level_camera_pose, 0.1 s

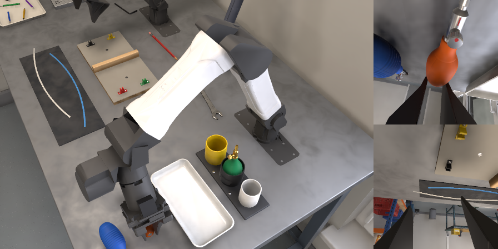R -309 633 965, -49 80 -34, 74 17 -65, 75. L -75 716 293, 27 79 -55, 88 3 48, 24. Camera 747, 0 77 63, 100 0 0
R423658491451580466574517435075 L481679323527579445588503548024

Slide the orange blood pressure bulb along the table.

L477679330525579445590503544024
